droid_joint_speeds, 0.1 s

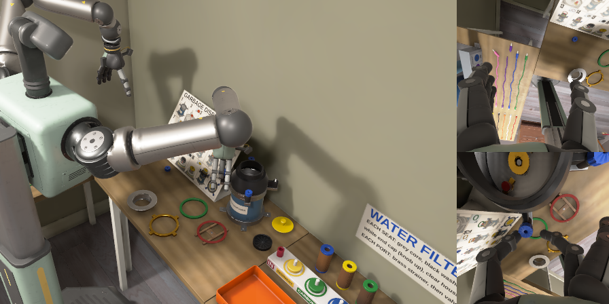R joints 116 49 -122 107 -73 12 -71, 514 -295 201, 1 1 -100, -81 -58 -2, 31, tips 0 -29 146, 23 102 129, 0 20 145, -23 103 129. L joints 140 41 -126 114 -75 33 -114, 475 236 349, 0 0 -100, 0 -100 0, 126, tips 0 76 145, 23 -74 147, 0 -74 147, -23 -74 147. Torso joints 776. Base. Camera -439 -1032 1201, 64 48 -60, 64 -76 7

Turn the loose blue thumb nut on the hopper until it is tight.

[0.05, 0.07, -0.07, -0.10, -0.01, 0.03, -0.18, 0.77, 0.000, 0.000, 0.000, 0.000, 0.000, 0.000, 0.000, 0.000, 0.000, 0.000, 0.000, 0.000, 0.01, 0.00, 0.01, 0.03, 0.00, 0.00, 0.02, 0.00, 0.000, 0.000, 0.000, 0.000, 0.000, 0.000, 0.000, 0.000, 0.000, 0.000, 0.000, 0.000, -0.001, 0.000, 0.000, 0.00]
